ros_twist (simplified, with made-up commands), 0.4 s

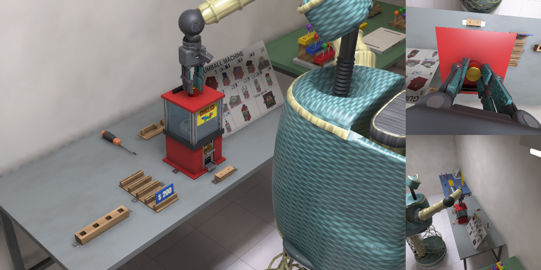R 634 -87 327, -1 0 -100, 28 96 0, 29. Base. Camera -442 1126 1191, 54 -64 -55, -76 -65 0

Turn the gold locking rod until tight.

twist: {linear: {x: -0.001, y: 0.001, z: -0.003}, angular: {x: 0.00, y: -0.02, z: -2.12}}
gripper: {position: 0.020}
cmd_vel: {linear: {x: 0.000, y: 0.000}, angular: {z: 0.000}}
